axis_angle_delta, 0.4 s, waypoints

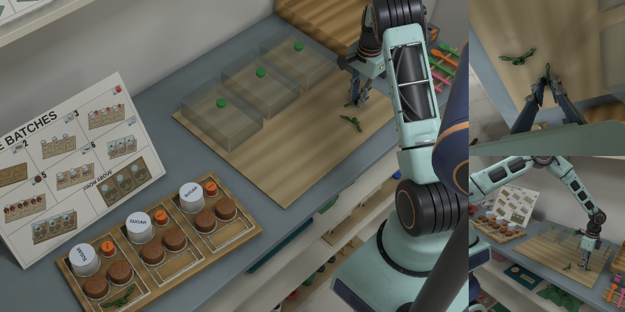R 462 -379 29, 0 0 -100, 100 0 0, 17. Base. Camera -168 673 1251, 46 -42 -79, -67 -74 0

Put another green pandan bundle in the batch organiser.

position: 0.0 0.0 0.6; rotation: 0.67 0.73 0.14 0.1; gripper: 1.2
